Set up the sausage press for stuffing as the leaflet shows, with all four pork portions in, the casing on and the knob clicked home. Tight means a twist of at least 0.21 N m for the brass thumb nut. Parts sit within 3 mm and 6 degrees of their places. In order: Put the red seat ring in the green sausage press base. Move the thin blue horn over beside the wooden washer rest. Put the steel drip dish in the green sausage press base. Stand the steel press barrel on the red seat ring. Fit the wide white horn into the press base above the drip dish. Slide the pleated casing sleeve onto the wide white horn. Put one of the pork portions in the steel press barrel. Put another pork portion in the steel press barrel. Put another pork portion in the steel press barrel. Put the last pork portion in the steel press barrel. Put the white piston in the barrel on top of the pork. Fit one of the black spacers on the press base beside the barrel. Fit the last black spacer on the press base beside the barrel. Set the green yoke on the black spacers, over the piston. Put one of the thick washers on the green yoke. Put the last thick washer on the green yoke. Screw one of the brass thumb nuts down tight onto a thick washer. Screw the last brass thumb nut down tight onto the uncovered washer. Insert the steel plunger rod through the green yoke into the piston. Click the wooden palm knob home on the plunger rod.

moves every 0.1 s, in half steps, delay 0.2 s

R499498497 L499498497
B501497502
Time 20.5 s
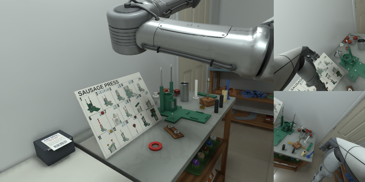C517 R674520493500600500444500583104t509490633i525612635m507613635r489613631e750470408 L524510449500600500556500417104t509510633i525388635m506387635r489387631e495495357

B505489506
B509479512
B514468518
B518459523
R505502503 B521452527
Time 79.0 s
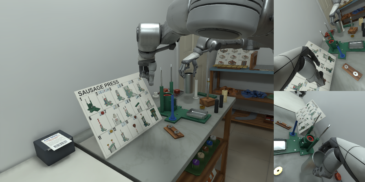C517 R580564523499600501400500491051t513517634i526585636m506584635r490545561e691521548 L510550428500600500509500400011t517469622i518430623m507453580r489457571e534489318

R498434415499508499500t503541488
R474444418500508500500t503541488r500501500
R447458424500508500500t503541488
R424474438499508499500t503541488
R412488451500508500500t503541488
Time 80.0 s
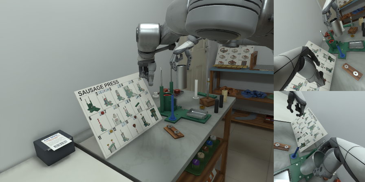C517 R557546490501600500400501506051t513517634i526585636m506583635r489547560e653515540 L510550428500600500509500400011t517469622i518430623m507453580r489457571e534489318

R456526541t503541488
R467520535t503541488
R476514527t503541488
R485508516t503541488
R494502510t503541488
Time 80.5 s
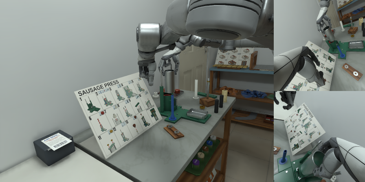C517 R543554498501600499400501507051t513517634i526585636m506583635r489547560e647519537 L510550428500600500509500400011t517469622i518430623m507453580r489457571e534489318

R499498507t503541488
R500496503t503541488
R501496501t503541488
Rt503541488
Rt503541488
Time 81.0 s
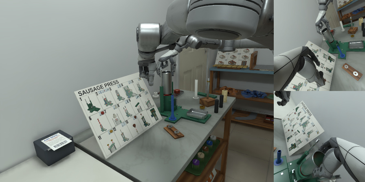C517 R540556501500600500400500507051t513517634i526585636m506583635r489547560e646520537 L510550428500600500509500400011t517469622i518430623m507453580r489457571e534489318

Rt503541488
Rt503541488
Rt503541488
Rt503541488
R503496503t503541488
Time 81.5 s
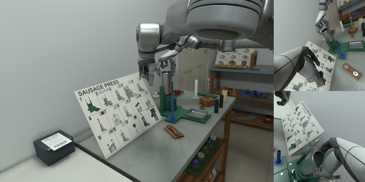C517 R540556501500600500400500507051t513517634i526585636m506583635r489547560e646520537 L510550428500600500509500400011t517469622i518430623m507453580r489457571e534489318

R503498505497500500500t503541488
R504502504t503541488
R504504501t503541488
R504506501t503541488
R503506500t503541488
R503506500t503541488
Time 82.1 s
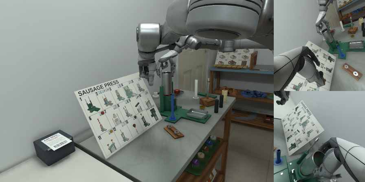C517 R540558502500600499400500507051t513517634i526585636m506583635r489547560e646521537 L510550428500600500509500400011t517469622i518430623m507453580r489457571e534489318

R503506500t503541488m500480494
R503506500t503541488
R503504500t503541488
R504500498t503541488
Rt503541488
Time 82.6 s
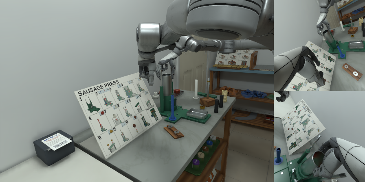C517 R540561502500600498400500507051t513517634i527585636m507583635r489547560e646524537 L510550428500600500509500400011t517469622i518430623m507453580r489457571e534489318

Rt503541488
Rt503541488
R504498501t502532492i497484497m500485496
R504496501t500511499i499495500m500495499
R503494500t500499500i500501500m500501500
R503492500
R503488500i500501500
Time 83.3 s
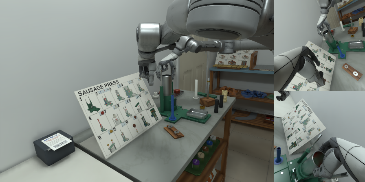C517 R540561502500600499400500507053t513516634i526585636m507584636r489547560e647524537 L510550428500600500509500400011t517469622i518430623m507453580r489457571e534489318

R504478501t500500499i500501500m500501500
R504464501t500498500i500503500m500503500
R504452501t499494500i500506500m500507500r500499503
R506446502t499492500i500508500m500509500r500497506
R510442509497500500500t499493500i499509500m500509500r501497507
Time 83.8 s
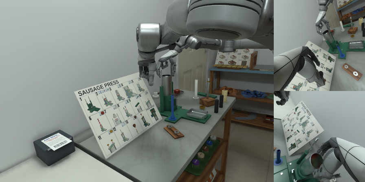C517 R540556502500600498400500507058t512513634i526588636m507587636r489547560e646521537 L510550428500600500509500400011t517469622i518430623m507453580r489457571e534489318

R518440519493502502500i499505500m500504500r501498507
R535438533485502502500t500499500i499501500r500499505e538472518 Le496502504
R550436550478502504500i500498500e558474525
R563442561473504506500r500500502
R572452569472504504500
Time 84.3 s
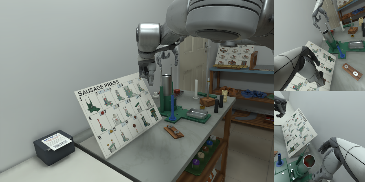C517 R545540507498600491400499508075t511506634i525597636m507596636r489543570e651513539 L510550428500600500509500400011t517469622i518430623m507453580r489457571e534489318

R575466575470504503500
R578482578469504505500
R581494580469504505500
R583500582470504503500
R581504580470502503500
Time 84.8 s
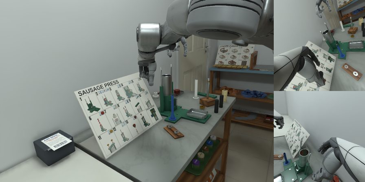C517 R564530525492593465401496512074t511506634i526596636m507596636r489543571e674513546 L510550428500600500509500400011t517469622i518430623m507453580r489457571e534489318

R581508580470504503500
R580520579469504505500e565522499
R578536575466504505500
R569556567466504505500
R559576557466504505500
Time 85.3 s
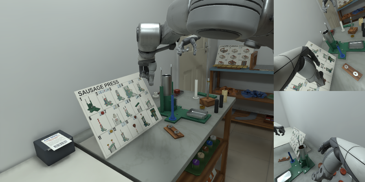C517 R585533546487580441401496517074t511506634i526596636m507596636r489543571e696518548 L510550428500600500509500400011t517469622i518430623m507453580r489457571e534489318

R545590546466504505500
R536600535468504503500
R528606525470504503500e495566490
R524606521472504504500e485568490
R522606520472502504500e479566484
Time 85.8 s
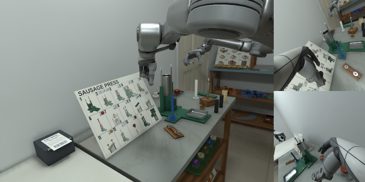C517 R597555559480557420403497522074t511506634i526596636m507596636r489543571e705533546 L510550428500600500509500400011t517469622i518430623m507453580r489457571e534489318

R522606520472504504500
R522604520475504504500
R522600517475502504500
R516590506476502503500
R510574495482502502500
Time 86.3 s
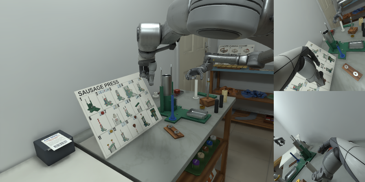C517 R603583564475534409403498526074t511506634i526596636m507596636r489543571e700551542 L510550428500600500509500400011t517469622i518430623m507453580r489457571e534489318

R503546481489502501500
R497524473
R497510476499500499500
R498502485
R498500490
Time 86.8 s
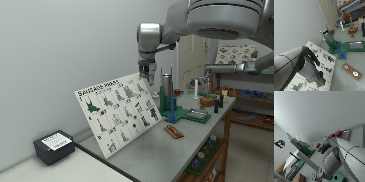C517 R604597561473522406404500528074t511506634i526596636m507596636r489543571e693562537 L510550428500600500509500400011t517469622i518430623m507453580r489457571e534489318

R500500494
R501500496
hold
hold
R501496499499500501500
hold
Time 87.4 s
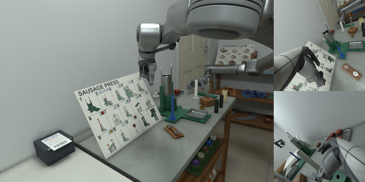C517 R604598559473521406404501527074t511506634i526596636m507596636r489543571e695563537 L510550428500600500509500400011t517469622i518430623m507453580r489457571e534489318

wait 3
R500498497
hold
R501498496
hold
hold
